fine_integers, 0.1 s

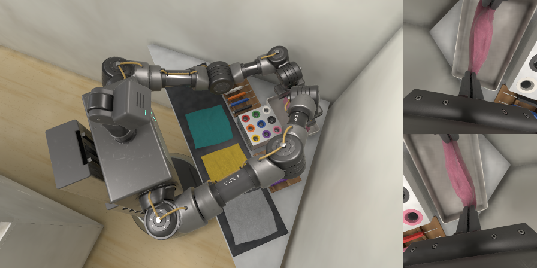R 700 -84 916, 28 0 -96, 96 -1 28, 2. L 702 50 916, 28 -1 -96, -96 0 -28, 2. Base. Camera 186 -353 1969, 9 35 -93, 92 -38 -6
70001,-8443,91614,20787,20591,2941,212,70224,5006,91597,-20678,20790,-2979,206,0,0,0

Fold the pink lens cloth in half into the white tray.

70869,-8471,92920,20476,20288,3433,491,71008,4990,92893,-20334,20466,-3504,438,16,0,0
